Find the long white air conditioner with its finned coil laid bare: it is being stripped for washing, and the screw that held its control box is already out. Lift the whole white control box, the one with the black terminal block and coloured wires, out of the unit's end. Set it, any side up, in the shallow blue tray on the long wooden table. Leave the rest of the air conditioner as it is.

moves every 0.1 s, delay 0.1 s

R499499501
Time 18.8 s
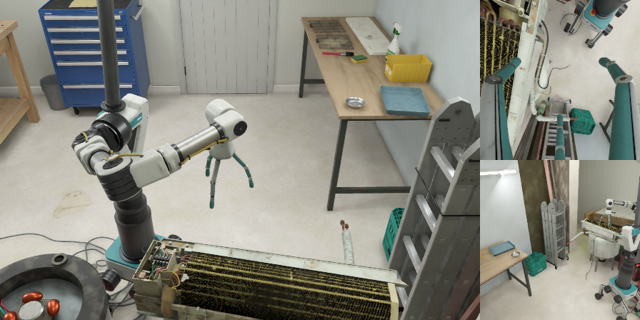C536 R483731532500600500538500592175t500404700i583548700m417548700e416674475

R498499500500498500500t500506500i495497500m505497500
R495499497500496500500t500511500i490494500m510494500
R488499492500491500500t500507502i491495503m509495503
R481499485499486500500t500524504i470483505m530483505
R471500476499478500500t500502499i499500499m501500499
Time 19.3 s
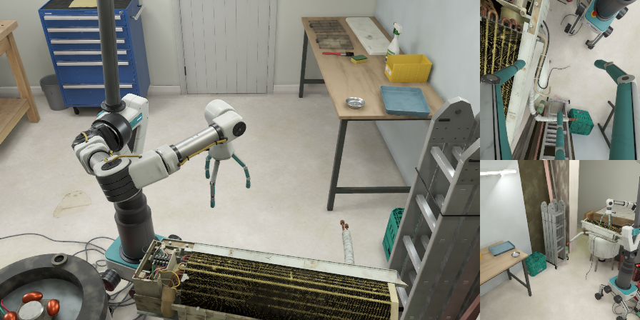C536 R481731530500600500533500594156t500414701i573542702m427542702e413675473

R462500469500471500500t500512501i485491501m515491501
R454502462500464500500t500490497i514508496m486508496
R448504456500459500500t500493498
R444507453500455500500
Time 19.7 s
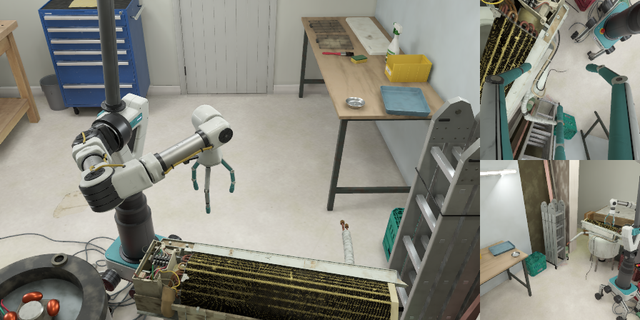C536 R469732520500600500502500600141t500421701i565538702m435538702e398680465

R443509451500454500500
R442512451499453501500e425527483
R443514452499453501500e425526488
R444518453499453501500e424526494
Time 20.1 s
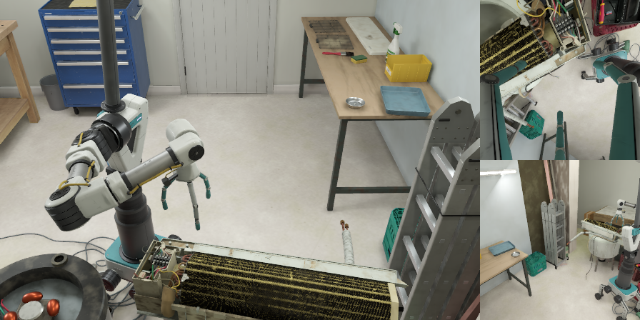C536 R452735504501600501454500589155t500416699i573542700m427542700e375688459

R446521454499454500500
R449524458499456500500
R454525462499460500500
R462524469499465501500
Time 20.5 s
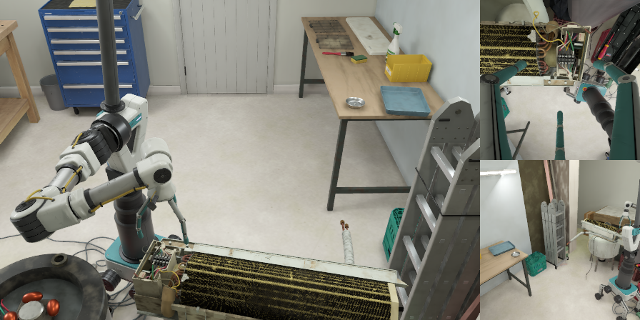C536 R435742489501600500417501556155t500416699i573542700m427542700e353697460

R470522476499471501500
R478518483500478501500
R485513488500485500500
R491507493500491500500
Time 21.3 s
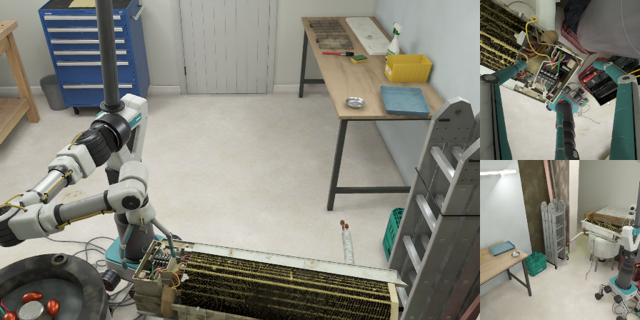C536 R424751480500600500403500523155t500416699i573542700m427542700e340702462

hold
hold
hold
R499498503
hold
hold
R500498502
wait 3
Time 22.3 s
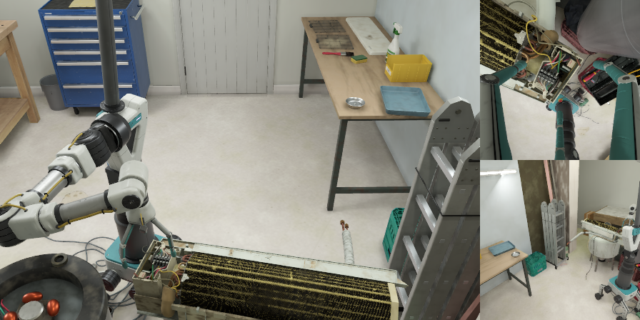C536 R424751480500600500403500523155t500416699i573542700m427542700e340701462

R498498504
R497499506
R495504509
R495510511499501500500
R495519509
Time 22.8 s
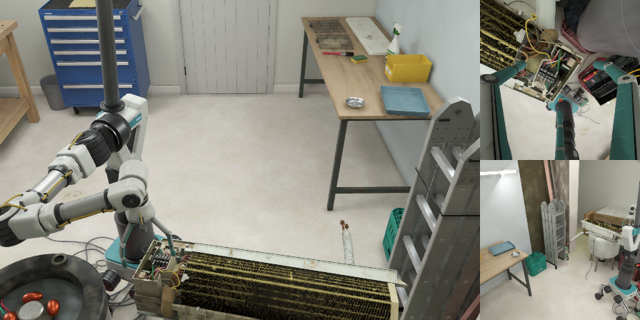C536 R423751481500600500403500523155t500416699i573542700m427542700e340702463

R497526506
R498531503500501500500
R499532502
R500530502
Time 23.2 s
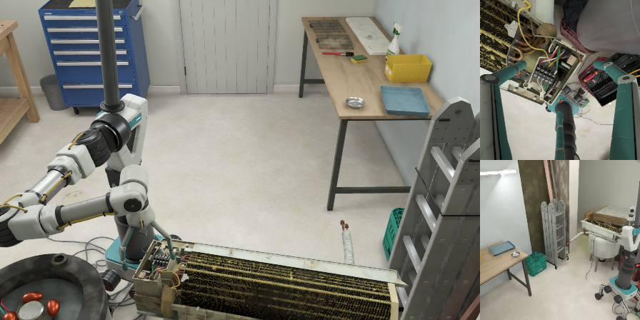C536 R422760483500600500403500524155t500416699i573542700m427542700e337703463

R500527502
R499522502
R499518501
R499513501
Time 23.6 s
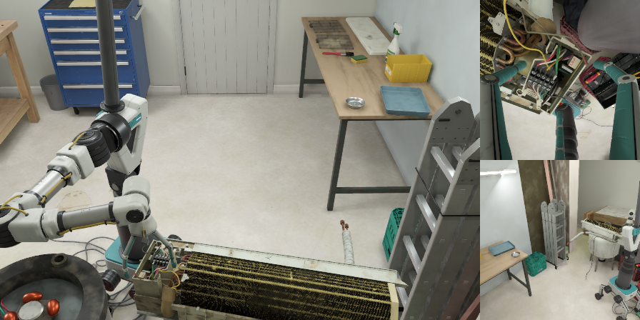C536 R422769483500600500403500524155t500416699i573542700m427542700e336704464

R499508501
hold
R500501502
hold
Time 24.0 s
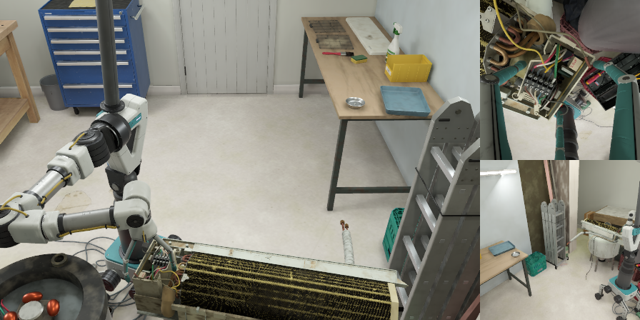C536 R422771483500600500403500524155t500416699i573542700m427542700e336704464

Rt500503500i498499500m502499500
Rt500509500i494496500m506496500
Rt500512500i491495500m509494500
Rt500512500i491495500m509495500
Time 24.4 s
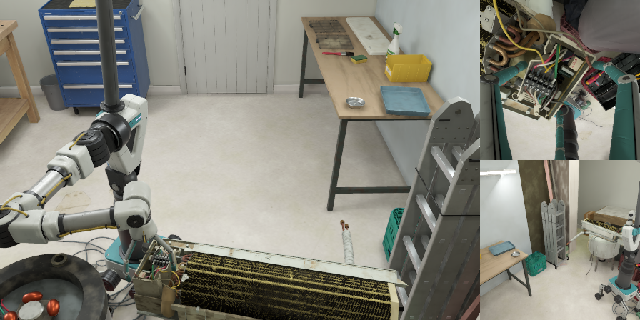C536 R422772483500600500403500524148t500420700i570540700m430540700e336704464

Rt500512500i490495500m510495500
Rt500499500i490494500m510495500
Ri490494500m510494500
Ri490494500m510494500
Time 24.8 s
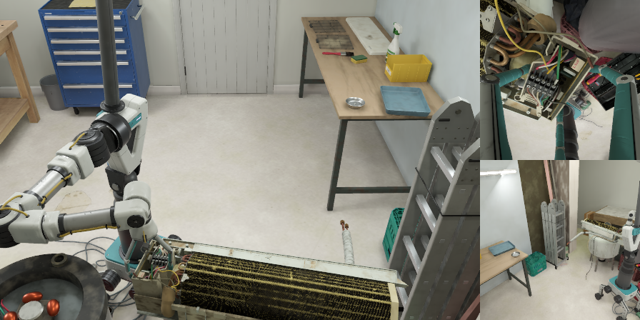C536 R422772483500600500403500524121t500428699i555532700m444533700e336704464

Ri490494500m510494500
Ri503501500m510494500
Ri506503500m510493500
Rm510493500
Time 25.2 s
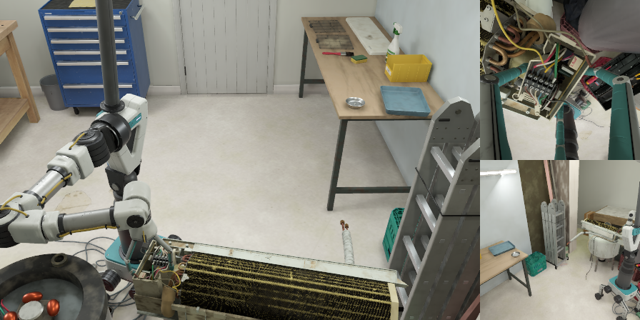C536 R422772483500600500403500524112t500425699i551529700m454528700e336704464

Rm509493500
Rm500499500
Rt500511501i489494500m509493499
Rt500520501i478487498m519487496
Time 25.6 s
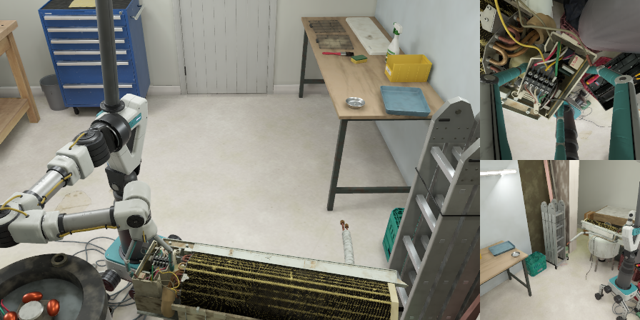C536 R422772483500600500403500524112t500425699i554531700m457526700e336704464

Rt500527501i471483497m528482494
Rt500528500i475483496m527481494
Rt500530499i479483496m524480494
Rt500532499i481483496m523479494
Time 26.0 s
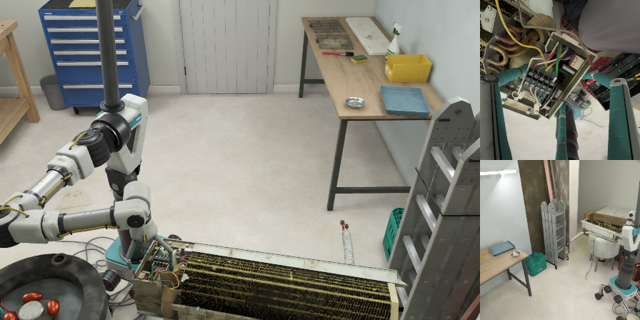C536 R422772483500600500403500524093t500428699i536528699m468526699e336704464

Ri481482496
hold
Rt500532500i482481496m523477494
hold
R499497501
R499495500
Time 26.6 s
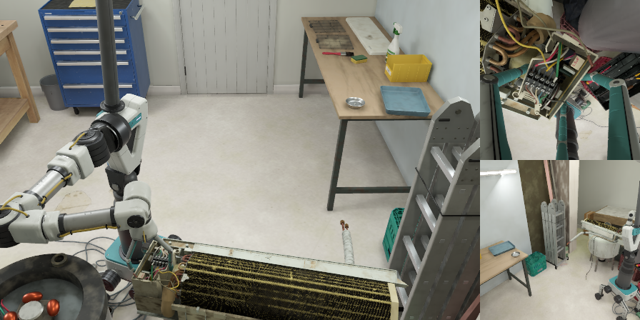C536 R422772483500600500403500524090t500429698i534528699m471527699e336704464

R499491501
R500488501
R500483501
R500478501
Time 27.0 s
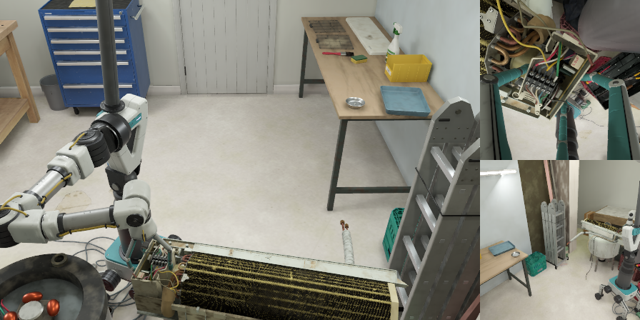C536 R422770483500600500403500524089t500429699i533528699m472527699e336704464

R500472501
R500466502t500536499i488481496m515476494
R500458502
R500452502t500537499i490481496m511475494
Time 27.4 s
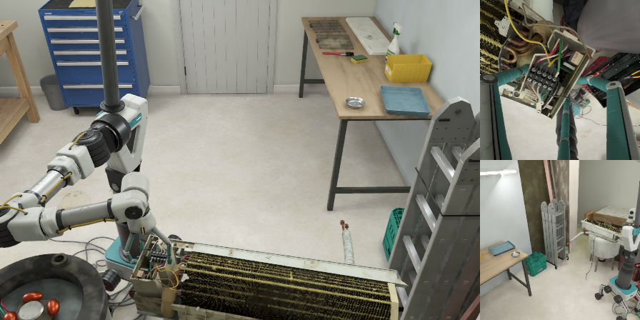C536 R422760483500600500403500524078t500429698i522527698m486527697e337703463

R499447502
R499444502
R499443502
R500445502
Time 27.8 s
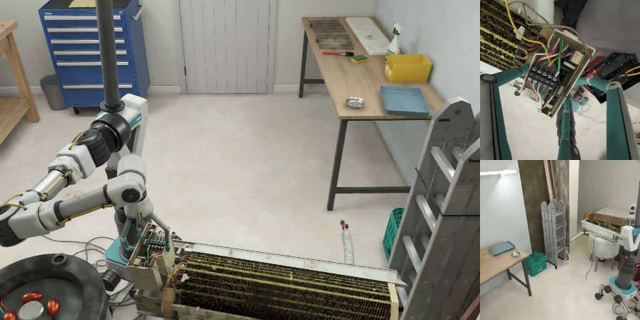C536 R422744483500600500403500524078t500429698i522527697m486527697e341700462

R500452502
R500460502
R499469502
R499477502
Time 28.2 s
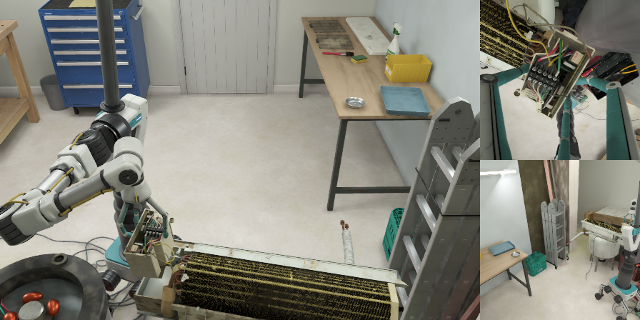C536 R422731483500600500403500524078t500429698i522527697m487527697e346698461

R499485502
hold
Re496494501
Re495494501
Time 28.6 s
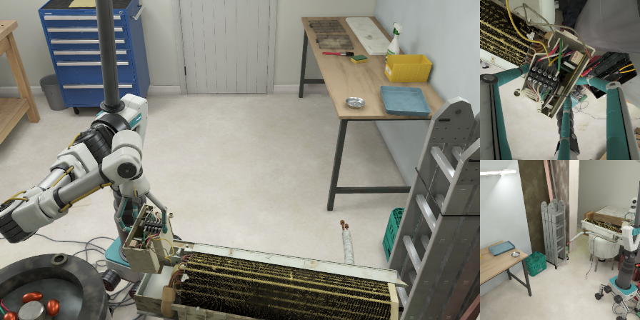C536 R422728483500600500403500524078t500429698i522527697m487527697e347696461

Re495495501
hold
Re496497501
Re496497501
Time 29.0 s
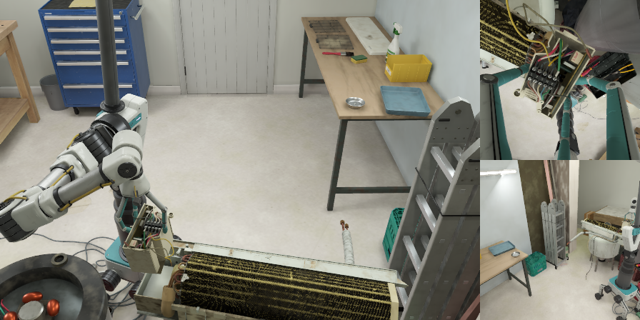C536 R422728483500600500403500524078t500429698i522527697m487527697e347695461

Re495499502
hold
hold
B501501501
B503504502
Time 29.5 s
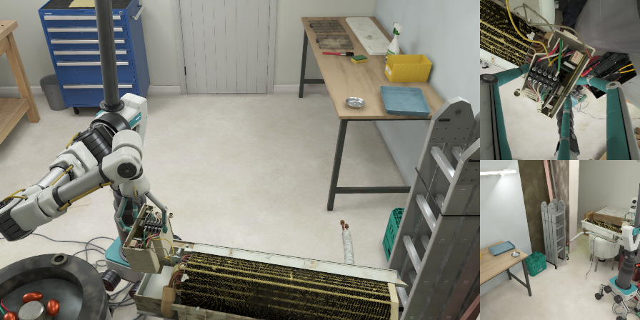C536 R422728483500600500403500524078t500429698i522527697m487527697e347694461

B506507505
B509511507
R501496504 B512515509
B515519512
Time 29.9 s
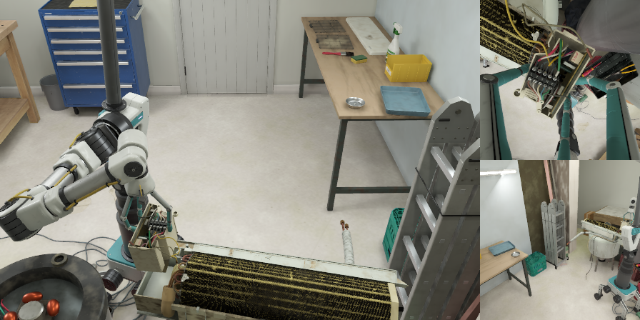C536 R428728486500600500403500523078t500429698i522527697m487527697e355694463

B517522514
B519525516
B522527518
B525530521
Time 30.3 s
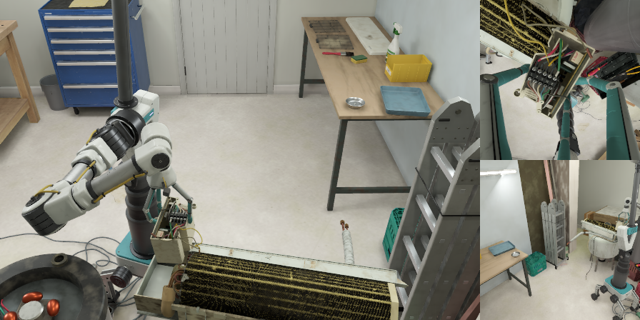C536 R445728495500600500402500518078t500429698i522527697m487527697e374694469

B527534523
B529537524
B532540525
B534542527
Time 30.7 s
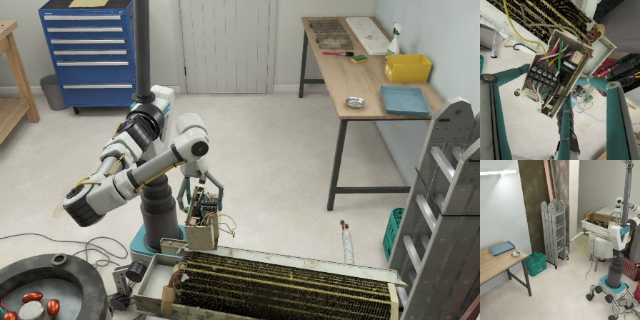C536 R469728510500600500401500511078t500429698i522527697m487527697e401694480

B535545529
B536547531
B538550532
B540551534
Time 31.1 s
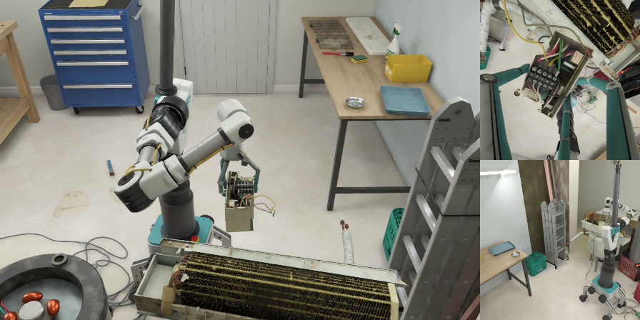C536 R499728531500600500400500502078t500429698i522527697m487527697e435694496

B542553535
B543555535
B543556536
B544557537
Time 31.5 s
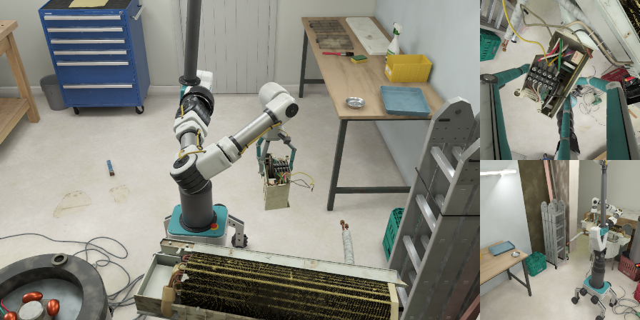C536 R532728560500600500400500492078t500429698i522527697m487527697e472694518

B545558538
B545559538
B545559538
B546560539
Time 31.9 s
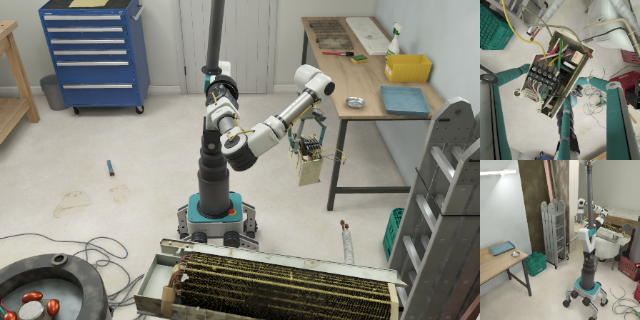C536 R560728591500600500402500482078t500429698i522527697m487527697e501694539

B546560539
B546560538
B545559538
B545558538
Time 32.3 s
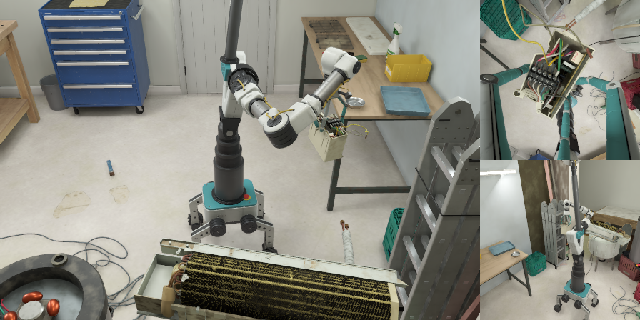C536 R592728635500600500405500469078t500429698i522527697m487527697e544694580

B544557538
B544557537
B543556536
B542554534
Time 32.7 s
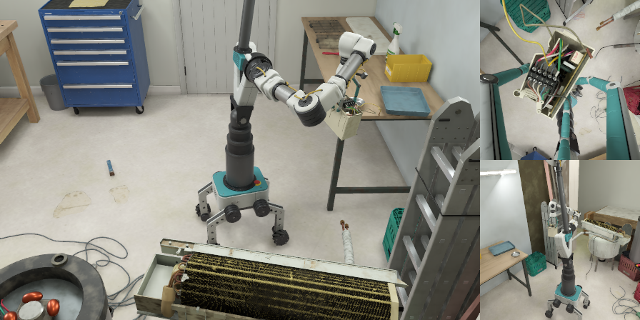C536 R615728676500600500409500458078t500429698i522527697m487527697e572694616

B540552534
B539550533
B537548531
B536546530
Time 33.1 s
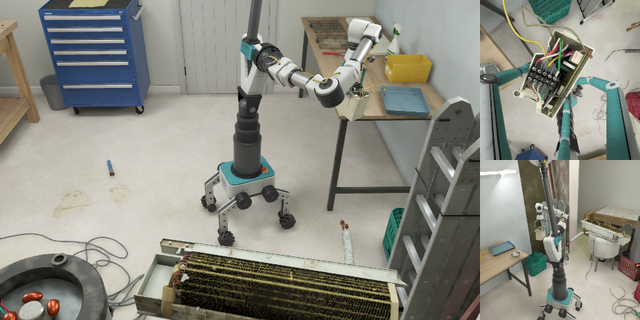C536 R631728715500600500414500449078t500429698i522527697m487527697e594694649

B534543528
B532541527
B530538525
B528536523
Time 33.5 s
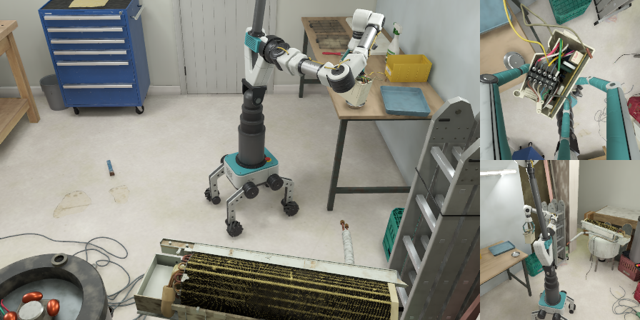C536 R641728748500600500418500442078t500429698i522527697m487527697e610694679

B526533521
B524529519
B521526517
B518523515
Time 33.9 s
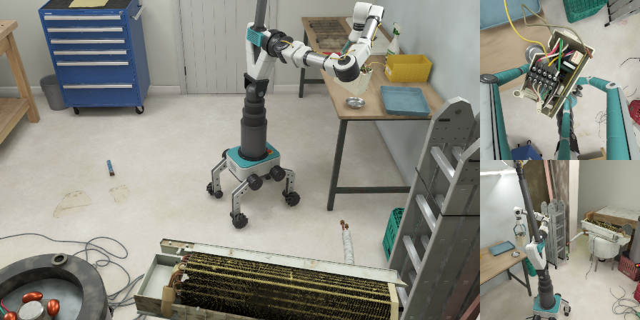C536 R647728773500600500422500437078t500429698i522527697m487527697e619694701

B515519513
B513516511
B510513509
B508509506
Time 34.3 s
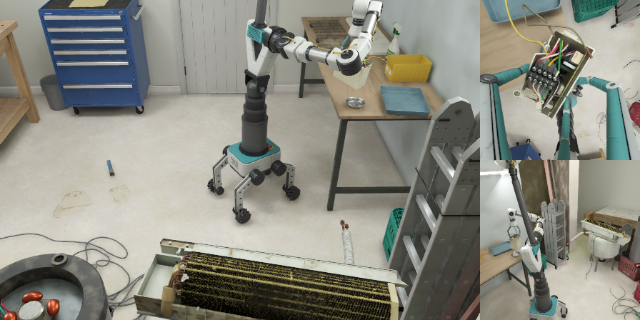C536 R649728787500600500424500435078t500429698i522527697m487527697e623694711

B505505504
hold
hold
hold
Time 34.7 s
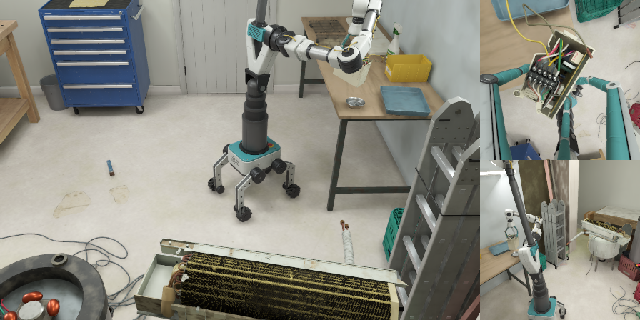C536 R650728792500600500425500434078t500429698i522527697m487527697e625695716

hold
hold
hold
hold
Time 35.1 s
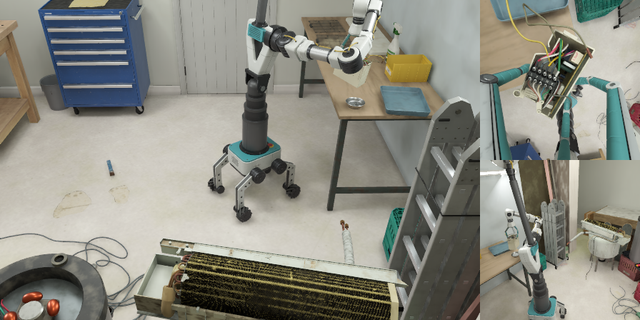C536 R650728792500600500425500434078t500429698i522527697m487527697e625694716

hold
R502497501500502500500
R506497501500504500500
R516497502500507500500
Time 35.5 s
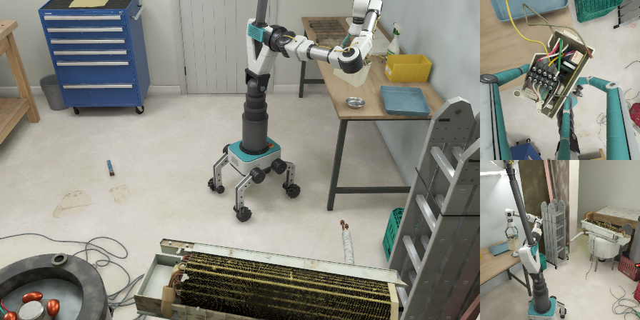C536 R651728792500600500425500434078t500429698i522527697m487527697e625694717

R525498503500511499500
R537498504500516499500
R547498505500520499500
R558497506500522499500
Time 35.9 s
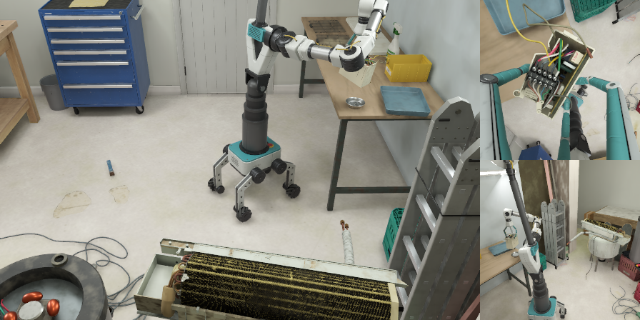C536 R659728793500600500417500444078t500429698i522527697m487527697e627693719

R566497507500524499500
R571498507500525499500
R574498507500525499500e522483531
R574499507500525499500
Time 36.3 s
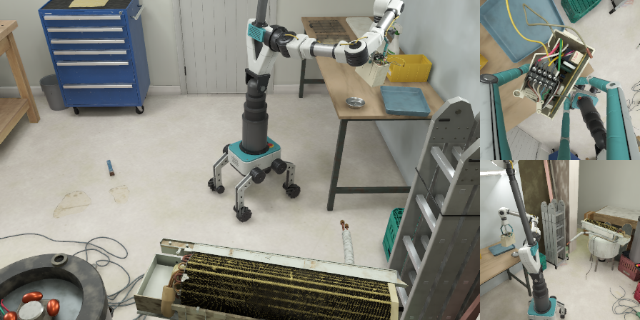C536 R683728795499600500404499471078t500429698i522527697m487527697e635688728

R575499508500525498500
R574501508500524498500
R574503508500523498500
R573508507500521498500
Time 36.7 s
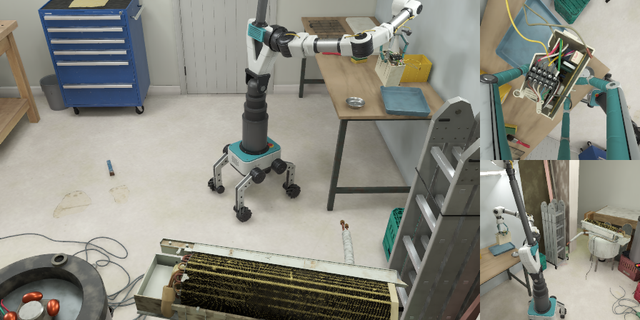C536 R705729797498600500400498494078t500429698i522527697m487527697e641684738

R571514507500518498500
R561526506499515498500
R549536505499512498500
R532543503499509498500
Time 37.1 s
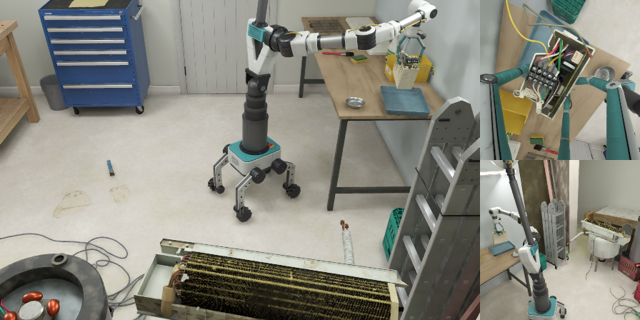C536 R728737799498600500401498515078t500429698i522527697m487527697e651683759

R519546502500506498500
R508543501
R503539501
R500531500
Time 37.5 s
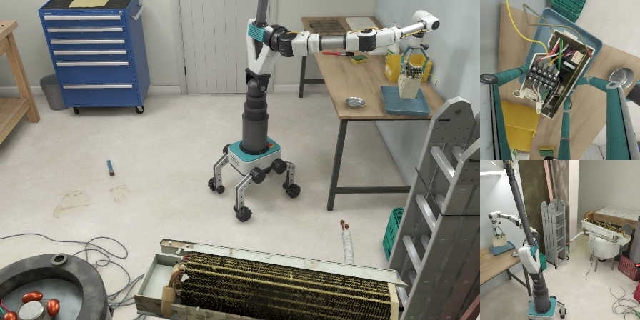C536 R734752799499600500402499520078t500429698i522527697m487527697e653689761

R498525501
R497517501
R498510501
R498504500500500499500
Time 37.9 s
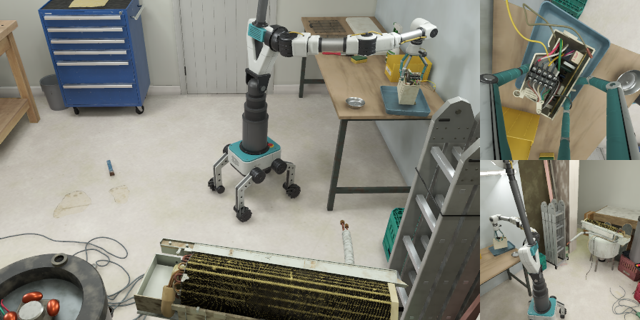C536 R734759799499600500402499520078t500429698i522527697m487527697e653693760

hold
hold
hold
hold
hold
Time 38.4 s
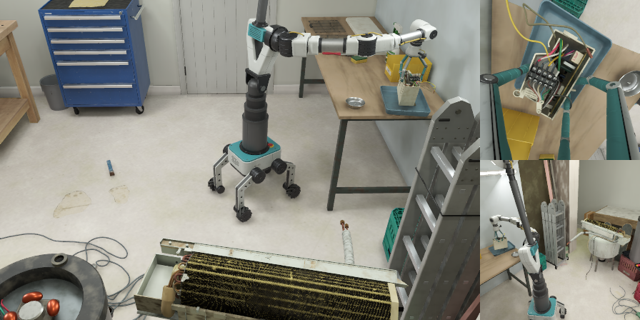C536 R734760799500600500402500520078t500429698i522527697m487527697e653693760

R497496500
R496496500
hold
hold
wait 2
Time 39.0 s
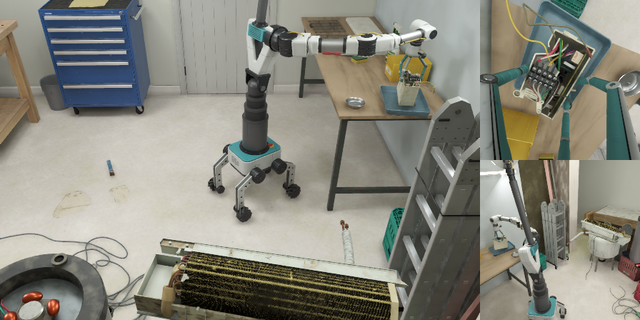C536 R734760799500600500402500520078t500429698i522527697m487527697e653693759

R497497499
R496498498
R496500496
R495501496
R495502496
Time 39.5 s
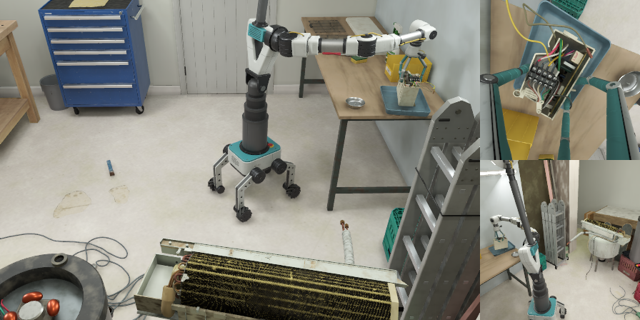C536 R733761798500600500402500520078t500429698i522527697m487527697e652693758

R495502496
R495502496
R495502496
R496503497
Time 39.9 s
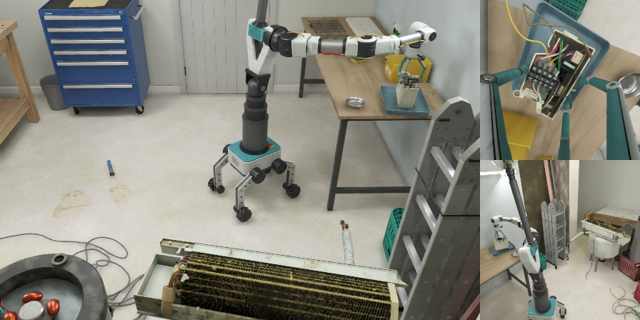C536 R732763797500600500402500520078t500429698i522527697m487527697e652694756

R496504498
R497504499
R497504500
R498504500
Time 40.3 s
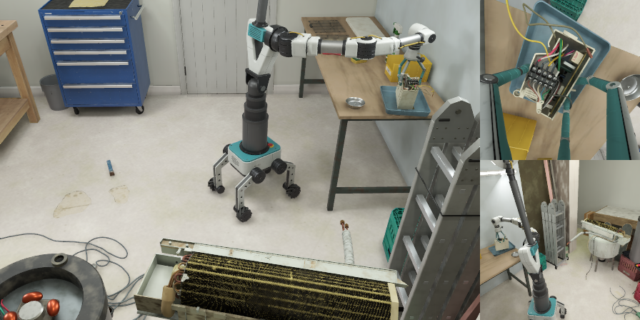C536 R732765796500600500402500520078t500429698i522527697m486527697e651695755

R498505500
R498506500
R498506500
R498496500
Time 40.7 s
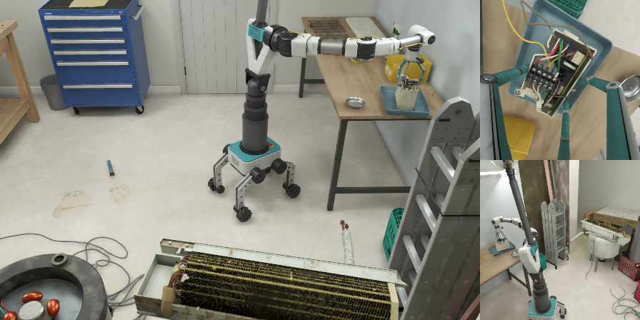C536 R732767797500600500402500520077t500429698i521527697m486527697e652696755

hold
hold
hold
R498496501
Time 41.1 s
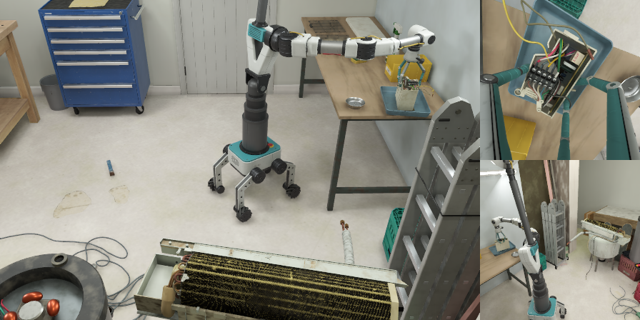C536 R732766796500600499402500520077t500429698i521527697m486527697e652696755

hold
hold
R498498500
R498500500t500530500i491489498m512484495
